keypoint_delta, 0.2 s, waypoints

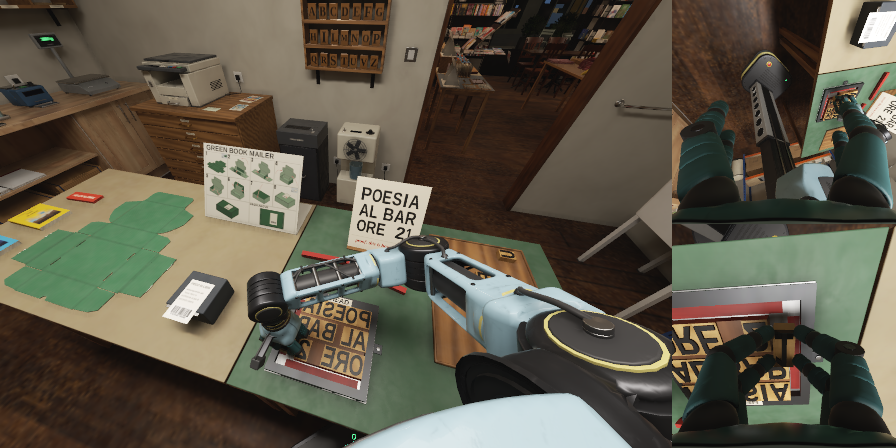R -119 591 194, 1 100 0, -95 1 31, 19, tips 19 -17 131, 19 18 131, -19 17 131, -19 -18 130. L -472 306 -89, 35 92 16, 28 -27 92, 112, tips 19 66 131, 19 -66 131, -19 -66 131, -19 66 131. Base. Camera 654, 0 70 72, 100 0 0

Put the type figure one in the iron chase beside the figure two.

R488503494483500506510499495t500508497i500487496m500487495r500513496 L501500500 B500500500
